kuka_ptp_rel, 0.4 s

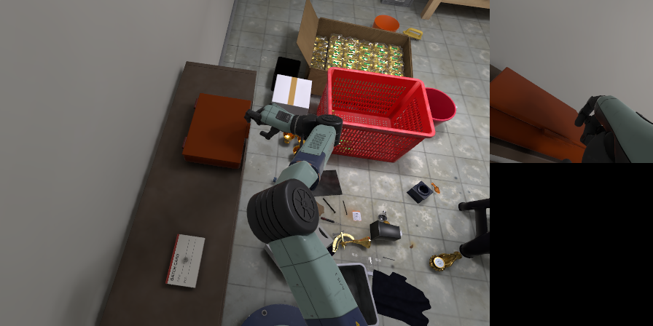R joints 144 -70 125 72 130 89 -115, 676 283 54, 17 57 -81, 23 77 59, 30, tips 16 16 107, 16 78 107, 6 44 74, -10 40 66, -22 39 60. Camera 121 285 807, 49 1 -87, 13 -99 6

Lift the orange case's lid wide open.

PTP_REL {A1 -0.96, A2 -1.42, A3 0.88, A4 -1.63, A5 1.21, A6 -2.27, A7 0.09}
GRIP(30.1)
